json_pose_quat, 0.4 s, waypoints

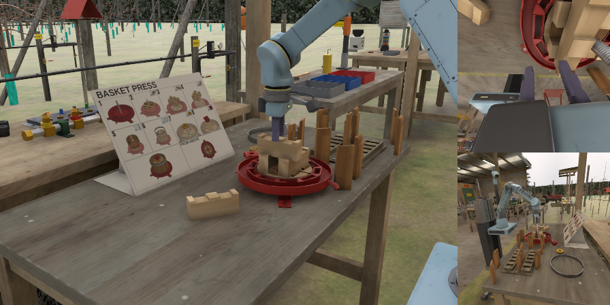R 572 -174 967, 0 0 -100, 26 -97 0, 37. Base. Camera 93 671 1256, 56 -76 -32, -81 -59 -1
{"arm": {"position": [0.572, -0.174, 0.967], "rotation": [0.001, -0.991, -0.130, -0.001], "gripper": 0.037}, "base": [0.000, 0.000, 0.000]}

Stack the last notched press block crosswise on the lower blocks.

{"arm": {"position": [0.597, -0.081, 0.960], "rotation": [0.001, -0.928, -0.374, 0.000], "gripper": 0.044}}
